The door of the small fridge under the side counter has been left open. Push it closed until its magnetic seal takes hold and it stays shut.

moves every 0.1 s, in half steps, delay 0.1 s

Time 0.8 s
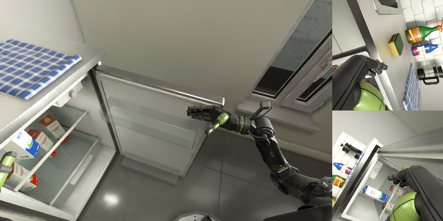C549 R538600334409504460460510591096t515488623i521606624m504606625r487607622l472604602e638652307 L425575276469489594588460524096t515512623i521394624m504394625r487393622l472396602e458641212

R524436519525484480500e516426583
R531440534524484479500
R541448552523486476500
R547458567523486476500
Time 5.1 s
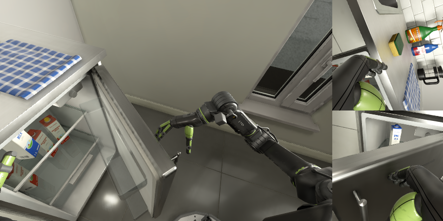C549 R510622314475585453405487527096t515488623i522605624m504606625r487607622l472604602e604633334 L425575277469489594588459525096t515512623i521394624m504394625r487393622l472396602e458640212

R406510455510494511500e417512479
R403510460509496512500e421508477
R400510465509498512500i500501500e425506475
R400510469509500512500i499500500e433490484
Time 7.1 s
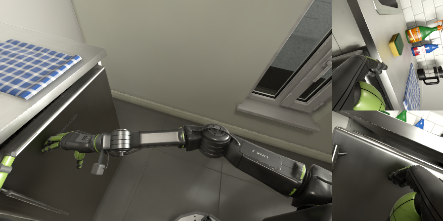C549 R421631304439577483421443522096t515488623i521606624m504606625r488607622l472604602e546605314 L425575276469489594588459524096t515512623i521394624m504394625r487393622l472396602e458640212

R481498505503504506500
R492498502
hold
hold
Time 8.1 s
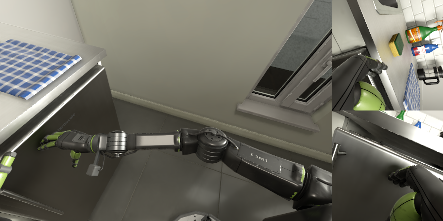C549 R420631304437576485423440523096t515488623i521606624m504606625r487608621l472604602e547608314 L425575276469489594588459524096t515512623i521394624m504394625r487393622l472396602e458640212

R581498473r500499500e565544556
R595500468e573556550
R598498467
R590500469
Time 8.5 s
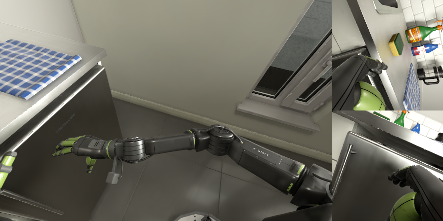C549 R434631300437576485423440522096t515488623i521606624m504606625r487607621l472604602e558616323 L425575276469489594588459524096t515512623i521394624m504394625r487393622l472396602e458640212

R576500473
R554500478 L503498499
R536500486
R517500494
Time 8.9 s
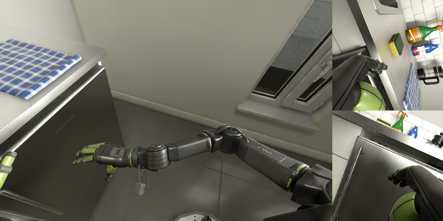C549 R451630295436576486423440522096t515488623i521606624m504606625r487607621l472604602e570623328 L425575276469489594588459524096t515512623i521394624m504394625r487393622l472396602e458640212

hold
R503498499
hold
hold
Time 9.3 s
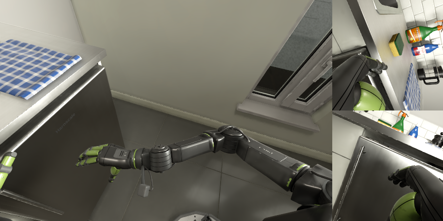C549 R453631294437576485423440522096t515488623i521606624m504606625r487607621l472604602e571624329 L425575276469489594588459524096t515512623i521394624m504394625r487393622l472396602e458641212

hold
hold
hold
hold
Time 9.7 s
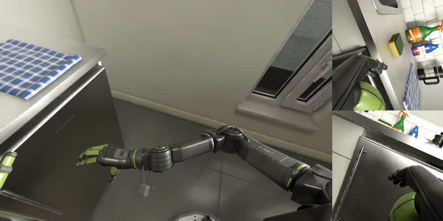C549 R453631294437576485423440522096t515488623i521606624m504606625r487607621l472604602e571624329 L425575276469489594588459524096t515512623i521394624m504394625r487393622l472396602e458640212

hold
hold
hold
hold
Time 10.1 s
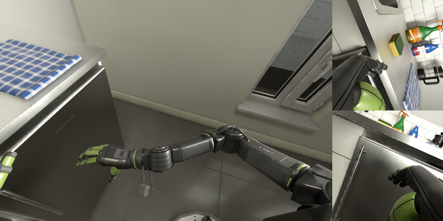C549 R453631294437576485423440522096t515488623i521606624m504606625r487607621l472604602e571624329 L425575276469489594588459524096t515512623i521394624m504394625r487393622l472396602e458640212

done
